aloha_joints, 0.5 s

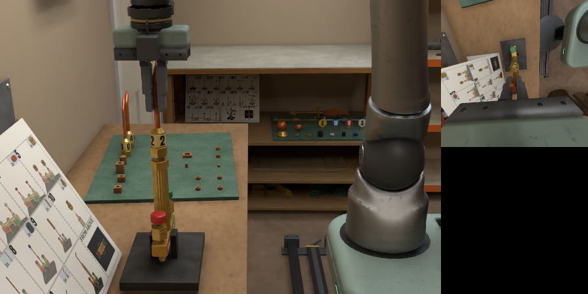R joints -87 14 -85 97 14 82 92, 444 104 298, 0 0 -100, -100 3 0, 8. Torso joints 477. Base. Camera 291 985 549, 5 -94 -35, -100 -5 -2
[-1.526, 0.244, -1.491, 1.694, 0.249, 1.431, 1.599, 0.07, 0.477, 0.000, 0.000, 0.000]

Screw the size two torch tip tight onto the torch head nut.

[-1.513, 0.491, -1.712, 1.712, 0.493, 1.508, 2.322, 0.00, 0.476, 0.000, 0.000, 0.000]
